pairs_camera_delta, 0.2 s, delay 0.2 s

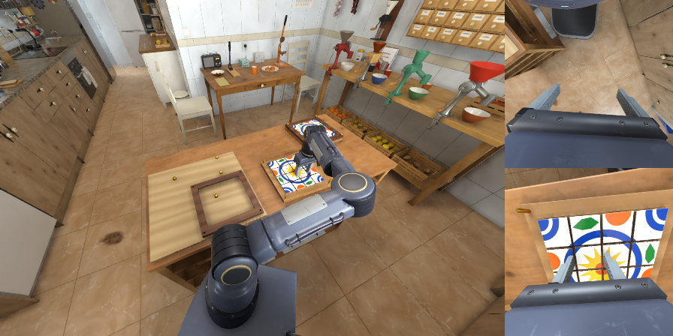R 248 18 830, 0 68 73, -93 27 -25, 56. L -462 362 131, 0 68 73, -20 72 -67, 110. Base. Head -79 47. Camera 666, 0 -68 -73

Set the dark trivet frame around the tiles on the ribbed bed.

R: position x=-56 y=-3 z=-36 rotation rx=-0.1 ry=+0.0 rz=+0.0 grip=-16 | L: position x=+0 y=+0 z=+0 | base forward=+0 left=+0 turn_left=+0.0
